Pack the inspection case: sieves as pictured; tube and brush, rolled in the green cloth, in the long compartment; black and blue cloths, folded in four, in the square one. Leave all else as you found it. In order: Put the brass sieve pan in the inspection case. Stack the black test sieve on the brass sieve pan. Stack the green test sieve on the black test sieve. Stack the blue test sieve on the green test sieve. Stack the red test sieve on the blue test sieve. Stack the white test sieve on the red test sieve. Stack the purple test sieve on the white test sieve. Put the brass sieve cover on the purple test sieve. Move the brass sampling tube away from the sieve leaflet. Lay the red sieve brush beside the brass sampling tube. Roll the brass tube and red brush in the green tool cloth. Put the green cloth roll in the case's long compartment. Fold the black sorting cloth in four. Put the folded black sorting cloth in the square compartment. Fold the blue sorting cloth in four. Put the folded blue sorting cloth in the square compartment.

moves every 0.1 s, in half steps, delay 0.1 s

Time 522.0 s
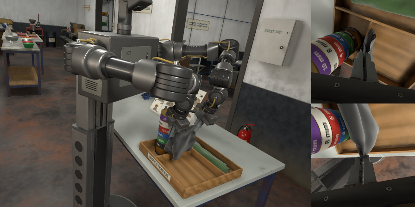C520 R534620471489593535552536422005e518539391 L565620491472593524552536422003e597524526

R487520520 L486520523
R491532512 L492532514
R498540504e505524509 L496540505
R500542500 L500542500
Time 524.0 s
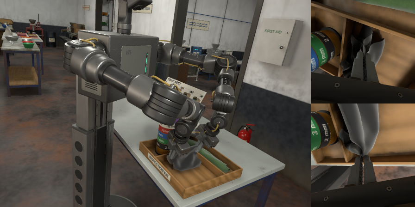C520 R538643461490593536550536421005e515554389 L570643481472593525550536421003e594543514

hold
R500500500
hold
R502498499 L500498500
R502492496500502500500 L501492497
R504484495 L503484493
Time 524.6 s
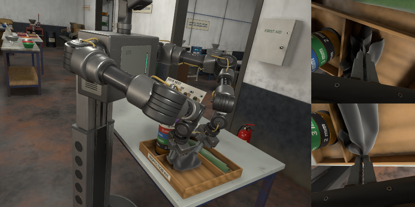C520 R539643461490593536549536421005e515554389 L570643481472593525549536421003e594542514

R505476492 L505476490
R505468492499502498500 L505468490500502500500
R504462491 L506462491
R501460494497502499500 L505460492497502499500
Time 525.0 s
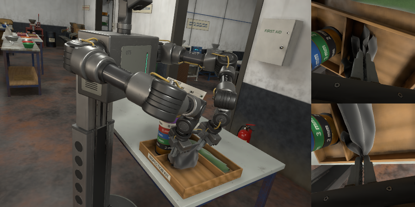C520 R540638460491593535549535420005e515551388 L571638479473593525549536420003e594540513

R501458497 L502458496
R500458500497500499500 L502456499497500499500
R500458500496500498500e504462500 L498458501499500498500
R498458504496500498500e504458500 L498458501496500498500e505464516
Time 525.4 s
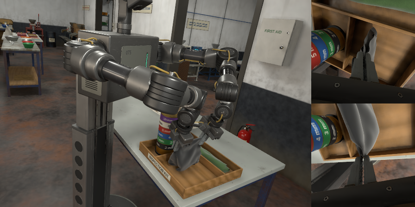C520 R540629459492594534549533419005e515543386 L572629478474594523549533419003e594533516

R496458505496500498500 L495458503496502498500
R495456508496500498500 L497456507496500498500
R492462510496500498500 L491464512496500498500
R489468516 L490468518
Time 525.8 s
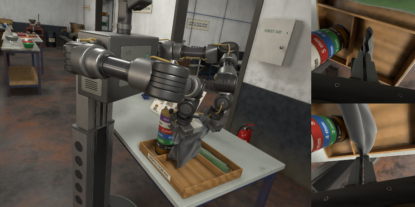C520 R539622460494595531549530418005e515538387 L571622479475595521549531418003e595527518

R485478526497500499500 L484476524
R480488533 L479486531
R477496535 L478496537
R479502534 L480504536
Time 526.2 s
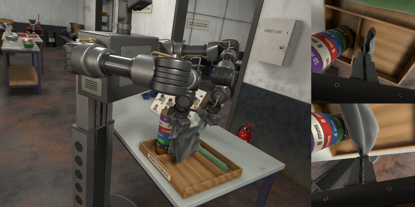C520 R536618466494595530549529418005e518535391 L567618485476595520549530418003e597524525

R484516527503500501500 L484518527
R488530519 L487530517501500502500
R493540511504500502500 L493540511503500501500
R495542508 L495540508
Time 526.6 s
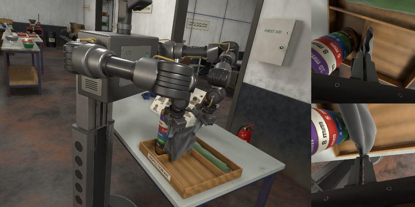C520 R533622470494595531549530418005e519538392 L565622489475595520549530418003e598527527

R498542501500500500500 L498542504
R501542497496500498500 L501540497497500499500
R504540495495500496500e506518510 L503542493493500497500e500526496
R505542492492500495500 L506540491492500495500e502520499
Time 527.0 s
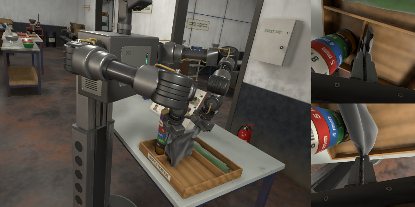C520 R533631470494595530549529418005e520546394 L565631489476595519549529418003e598534526

R505534490489500493500 L506536491489500493500
R504528491489500493500 L505526492488500491500
R505520492488500491500 L503520493486500492500
R503518493488500491500 L503518493486500492500
